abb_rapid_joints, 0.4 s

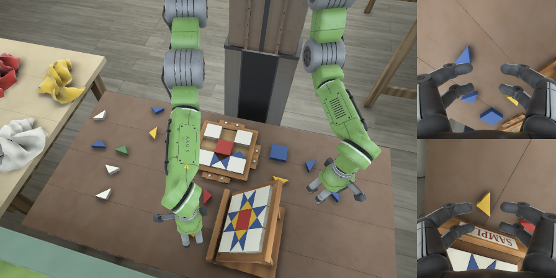R joints -15 20 36 19 154 90 -38, 569 -66 49, 0 0 -100, -90 -44 0, 40, tips 19 -28 131, 18 28 131, -18 27 131, -18 -28 131. L joints 21 -32 45 80 143 113 -104, 352 301 63, 0 0 -100, 69 -72 0, 39, tips 18 28 131, 18 -28 131, -18 -28 130, -18 28 131. Torso joints 847. Base. Camera 776 88 914, -51 -19 -84, -29 96 -4
T_ROB_R: MoveAbsJ [-14.9,20.1,36.5,18.8,153.8,89.7,-37.7], vmax, fine, tool0;
T_ROB_R: g_MoveTo 39.8;
T_ROB_R: Set_thumb [18.9,-27.8,130.6];
T_ROB_R: Set_index [18.4,28.0,130.9];
T_ROB_R: Set_middle [-18.4,27.5,130.9];
T_ROB_R: Set_ring [-18.4,-28.1,131.0];
T_ROB_L: MoveAbsJ [20.9,-32.2,44.8,80.4,142.7,113.5,-104.3], vmax, fine, tool0;
T_ROB_L: g_MoveTo 39.3;
T_ROB_L: Set_thumb [18.4,27.5,130.8];
T_ROB_L: Set_index [18.4,-27.8,130.7];
T_ROB_L: Set_middle [-18.4,-27.9,130.4];
T_ROB_L: Set_ring [-18.4,28.1,130.6];
Set_torso [847.4];
Set_base [0.0,0.0,0.0];

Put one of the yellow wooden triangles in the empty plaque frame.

T_ROB_R: MoveAbsJ [-14.9,25.2,28.1,17.5,156.1,83.7,-35.4], vmax, fine, tool0;
T_ROB_R: g_MoveTo 26.4;
T_ROB_R: Set_thumb [18.9,-19.8,130.6];
T_ROB_R: Set_index [18.4,21.8,130.9];
T_ROB_R: Set_middle [-18.4,21.3,130.9];
T_ROB_R: Set_ring [-18.4,-22.0,131.0];
T_ROB_L: MoveAbsJ [20.9,-32.5,45.3,80.6,142.3,114.1,-104.6], vmax, fine, tool0;
T_ROB_L: g_MoveTo 39.6;
T_ROB_L: Set_thumb [18.4,27.3,130.8];
T_ROB_L: Set_index [18.4,-27.5,130.8];
T_ROB_L: Set_middle [-18.4,-27.4,130.5];
T_ROB_L: Set_ring [-18.4,27.7,130.7];
Set_torso [844.3];
Set_base [-0.1,0.0,0.0];
